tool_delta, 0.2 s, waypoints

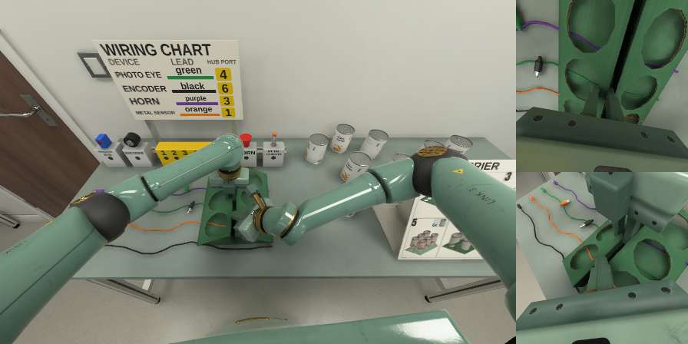R -67 512 282, -64 63 44, 56 0 83, 0. L -92 527 361, -8 100 0, 100 8 3, 14. Base. Camera 1448, 0 75 67, 100 0 0

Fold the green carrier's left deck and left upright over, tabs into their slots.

R494501503500498501500 L501503507499500499493 B500500500
